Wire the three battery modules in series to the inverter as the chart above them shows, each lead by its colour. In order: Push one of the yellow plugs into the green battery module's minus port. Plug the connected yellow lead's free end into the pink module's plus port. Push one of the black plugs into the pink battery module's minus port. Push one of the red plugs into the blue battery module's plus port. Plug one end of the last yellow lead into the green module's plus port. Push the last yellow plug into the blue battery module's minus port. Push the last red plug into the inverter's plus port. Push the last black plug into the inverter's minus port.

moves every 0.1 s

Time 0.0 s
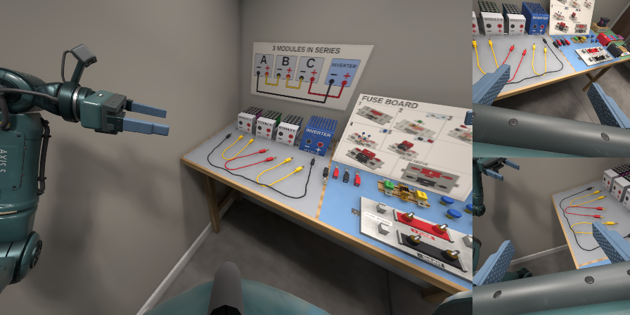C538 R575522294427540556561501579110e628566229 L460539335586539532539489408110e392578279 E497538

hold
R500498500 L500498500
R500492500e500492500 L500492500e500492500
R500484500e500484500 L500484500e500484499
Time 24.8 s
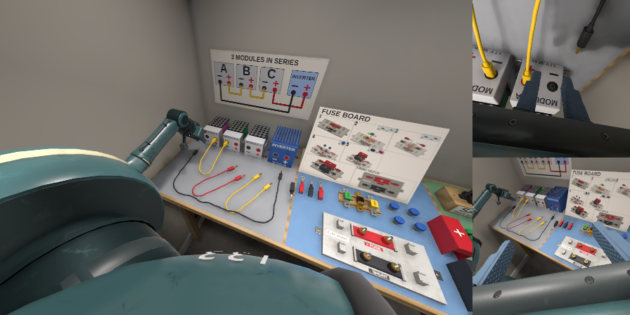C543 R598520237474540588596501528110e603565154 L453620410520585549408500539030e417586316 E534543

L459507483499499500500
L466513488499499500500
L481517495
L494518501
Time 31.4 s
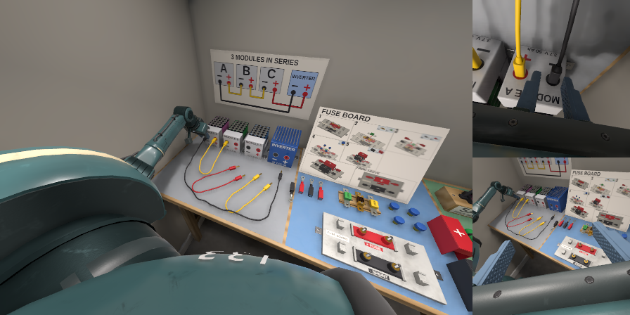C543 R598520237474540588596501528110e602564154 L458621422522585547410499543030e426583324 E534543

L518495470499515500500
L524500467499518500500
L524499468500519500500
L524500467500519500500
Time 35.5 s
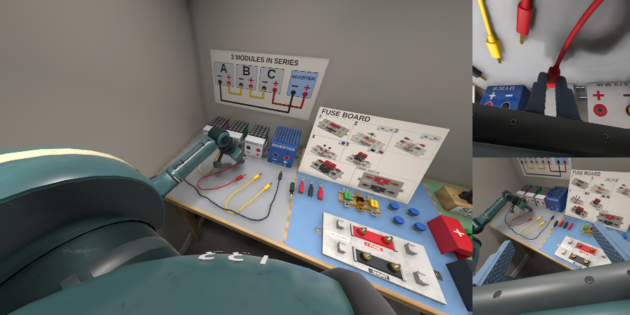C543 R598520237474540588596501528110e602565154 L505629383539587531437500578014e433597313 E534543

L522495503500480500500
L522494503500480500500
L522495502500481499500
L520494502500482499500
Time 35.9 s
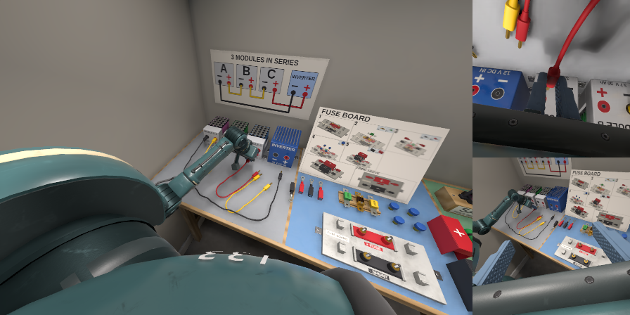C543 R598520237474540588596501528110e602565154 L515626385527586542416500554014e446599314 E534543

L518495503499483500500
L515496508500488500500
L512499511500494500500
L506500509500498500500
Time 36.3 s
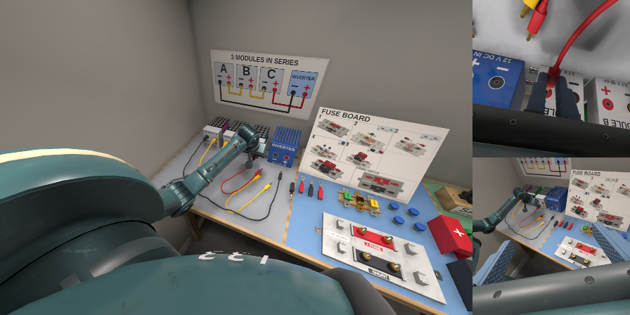C543 R598520237474540588596501528110e602565154 L521625388520587545409500541014e456599315 E534543

hold
hold
hold
hold
L501500503500499500500
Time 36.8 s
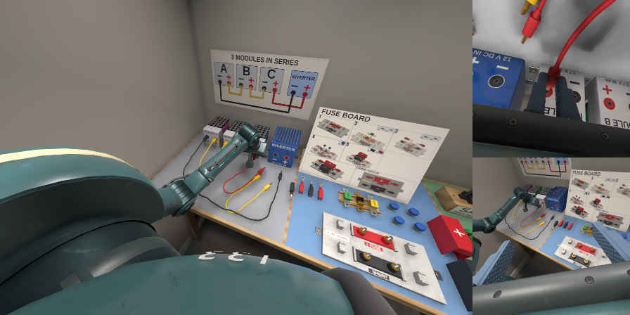C543 R598520237474540588596501528110e602565154 L521625388521587546409500541014e457598316 E534543

L503501506501498500500
L504501508
L504500508
L503499508
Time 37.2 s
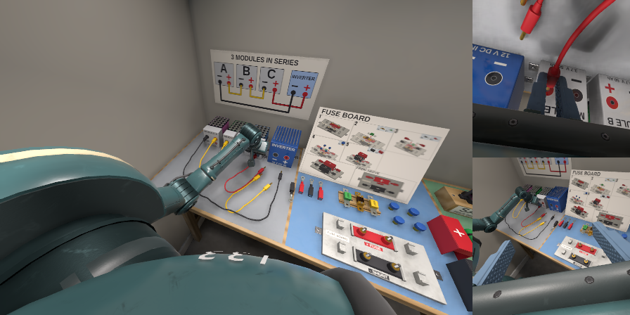C543 R598520237474540588596501528110e602565154 L523625391520586547408500539014e459597317 E534543

L503500506
L502500504
hold
hold
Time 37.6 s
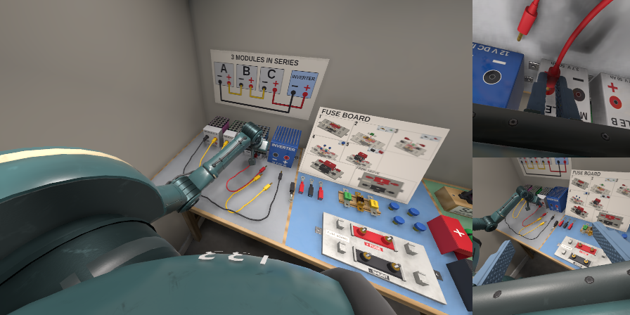C543 R598520237474540588596501528110e602565154 L523626393519587546408500539014e460596318 E534543

L501498501501500499500
hold
hold
L503498506
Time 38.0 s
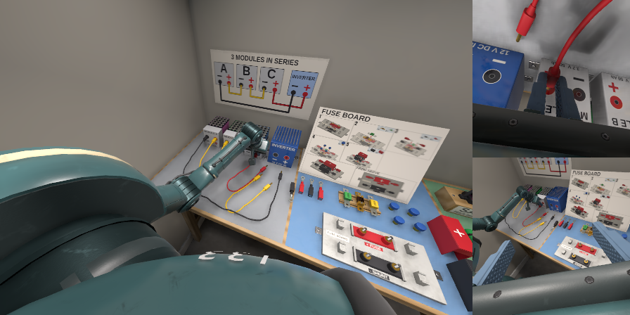C543 R598520237474540588596501528110e602565154 L524626393520587546408500539014e460596318 E534543

L505498512502500499500
L507498514503500499500
L506497514504500499500
L505497512
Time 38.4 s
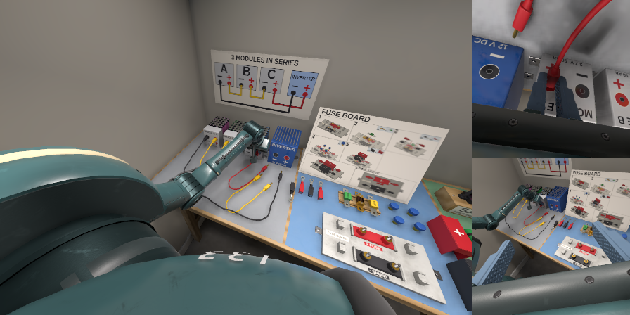C543 R598520237474539588596501528110e603565154 L525626397519586547408500539014e463594320 E534543

hold
L503497507503500498500
hold
hold
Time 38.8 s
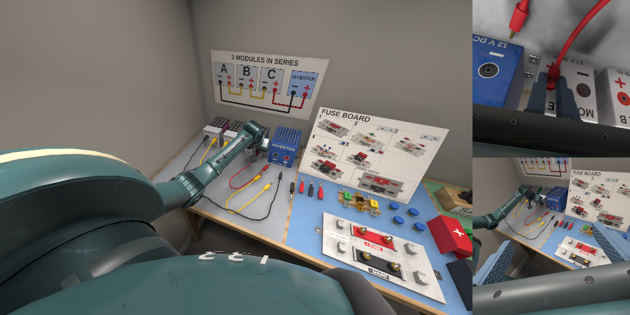C543 R598520237474539588596501528110e603565154 L525626397520586547408500539014e463594320 E534543

L502497503501500499500
L500497499500500499500
L500497498
hold
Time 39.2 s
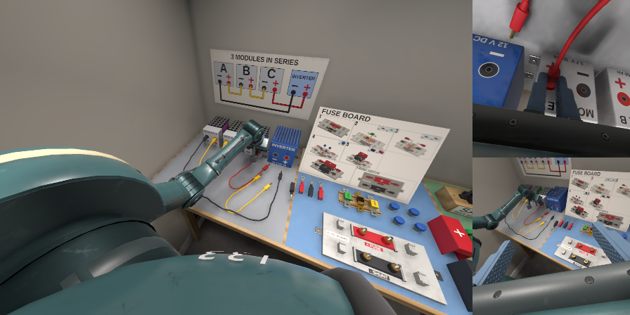C543 R598520237474540588596501528110e602565154 L525626396520586546408500539014e463594319 E534543

hold
hold
L500497498500500500516
hold
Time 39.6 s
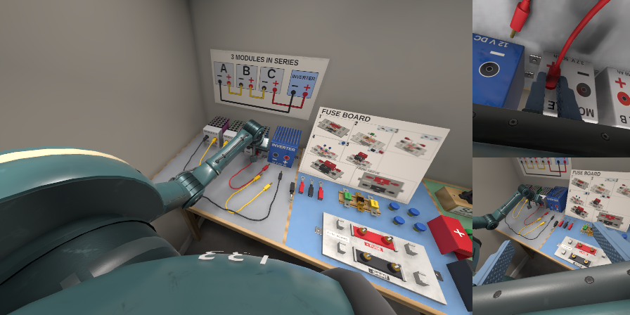C543 R598520237474540588596501528110e602565154 L525625397520586546408500539021e463594319 E534543

hold
hold
L499500499500501500500
L496491491500502500500
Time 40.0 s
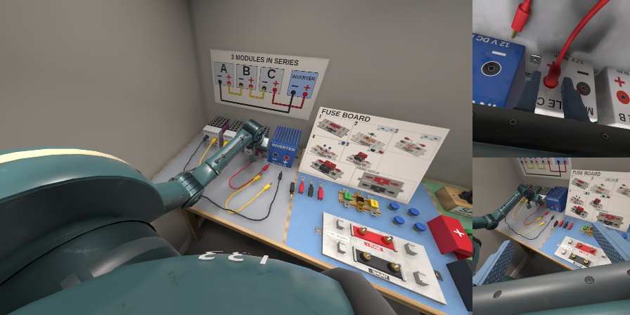C543 R598520237474540588596501528110e602565154 L525624396520586546408500540030e462594319 E534543

L493483481500504500500
L491487468500510500500
L490495458500516501500
L490500453500519501500
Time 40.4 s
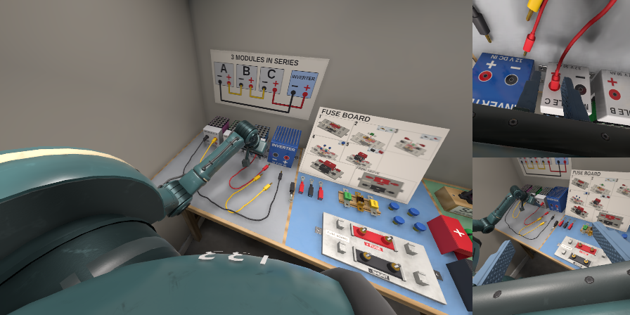C543 R598520237474540588596501528110e602565154 L521620382527586543416500555030e454598316 E534543

L490501451500519500500
L490504453500519500500
L492509457499518501500
L497515474499512501500
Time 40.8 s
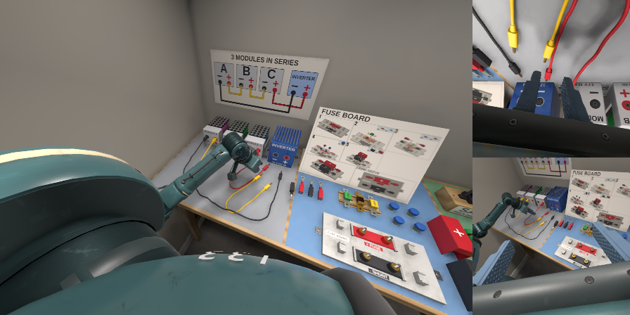C543 R598520237474540588596501528110e603565154 L518622363537586534433500574030e440602308 E534543

L502519491
L503514500
L501506501
hold
hold
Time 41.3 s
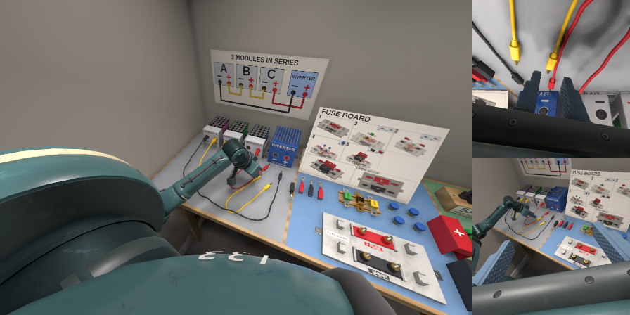C543 R598520237474540588596501528110e602565154 L518626362538587533434500575030e438603306 E534543

hold
L505508504500502500500
L510517508500504500500
L510520508
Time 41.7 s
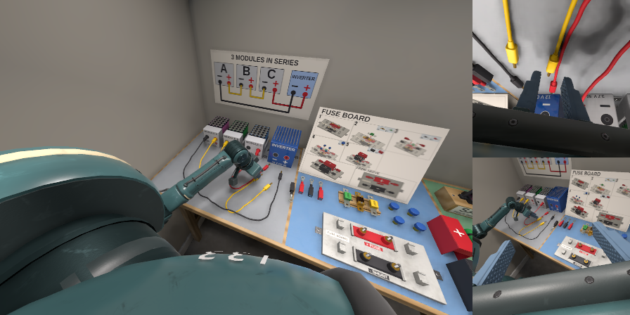C543 R598520237474540588596501528110e603565154 L520630364538587532436500577030e440603306 E534543

L507518506
L504515503
L503513502
L501509501500501500500
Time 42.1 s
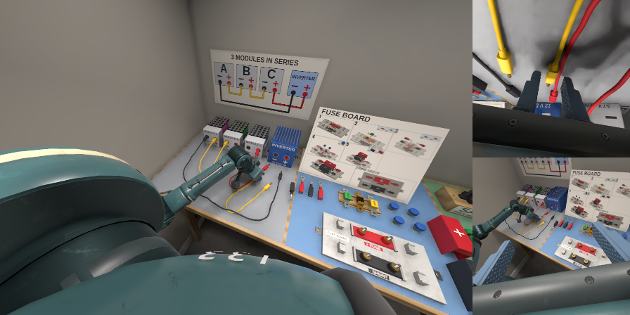C543 R598520237474540588596501528110e602565154 L522637366539587531437500578030e442604306 E534543

hold
hold
hold
L500500500500500500470
hold
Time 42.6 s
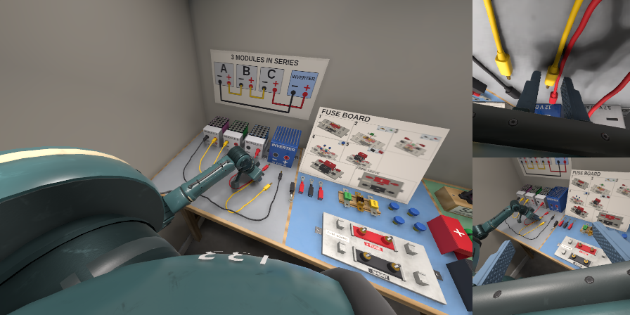C543 R598520237474540588596501528110e602565154 L522638366539587531438500578027e442604306 E534543

hold
hold
hold
hold
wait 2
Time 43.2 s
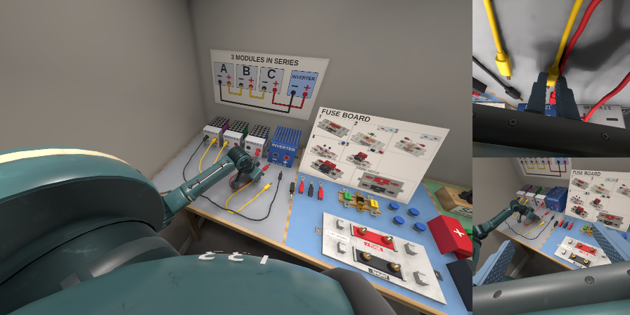C543 R598520237474540588596501528110e602565154 L522638366539587531438500578014e442604306 E534543

L500486500
L500471500
L499458501500499500500
L496455504500498500500
